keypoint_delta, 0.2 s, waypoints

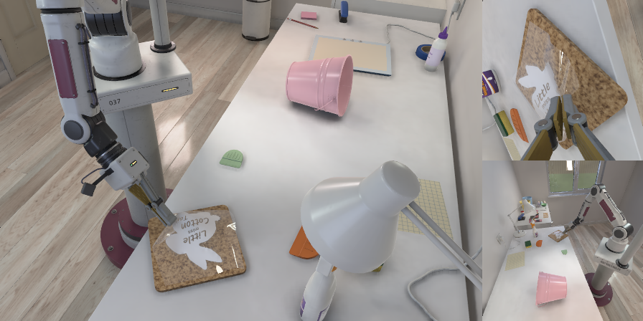R -157 698 559, 62 71 -35, -62 71 35, 1. Camera 747, 1 68 74, 100 -2 0

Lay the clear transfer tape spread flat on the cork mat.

R500501501497503500503496497
